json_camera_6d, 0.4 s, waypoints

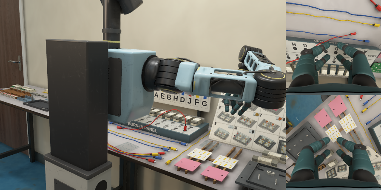R 358 61 1025, -23 96 14, -34 -22 92, 16, tips 19 -16 131, 19 16 131, -19 16 131, -19 -16 131. L -27 41 1380, -3 97 23, -88 -14 46, 16, tips 19 16 131, 19 -16 131, -19 -16 131, -19 16 131. Base. Camera 504, 3 -98 -22
{"right": {"position": [0.358, 0.061, 1.025], "rotation": [-0.914, -0.163, -0.372, -0.335, -0.216, 0.917], "gripper": 0.016, "thumb": [0.019, -0.016, 0.131], "index": [0.019, 0.016, 0.131], "middle": [-0.019, 0.016, 0.131], "ring": [-0.019, -0.016, 0.131]}, "left": {"position": [-0.027, 0.041, 1.380], "rotation": [-0.482, 0.187, -0.856, -0.876, -0.139, 0.463], "gripper": 0.016, "thumb": [0.019, 0.016, 0.131], "index": [0.019, -0.016, 0.131], "middle": [-0.019, -0.016, 0.131], "ring": [-0.019, 0.016, 0.131]}, "base": [0.000, 0.000, 0.000]}

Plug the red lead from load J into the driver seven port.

{"right": {"position": [0.358, 0.061, 1.025], "rotation": [-0.914, -0.162, -0.372, -0.336, -0.215, 0.917], "gripper": 0.016, "thumb": [0.019, -0.016, 0.132], "index": [0.019, 0.017, 0.132], "middle": [-0.019, 0.017, 0.132], "ring": [-0.019, -0.017, 0.132]}, "left": {"position": [-0.095, 0.101, 1.417], "rotation": [-0.572, 0.102, -0.814, -0.817, -0.156, 0.555], "gripper": 0.016, "thumb": [0.019, 0.016, 0.132], "index": [0.019, -0.016, 0.131], "middle": [-0.019, -0.017, 0.131], "ring": [-0.019, 0.017, 0.131]}, "base": [0.000, 0.000, 0.000]}
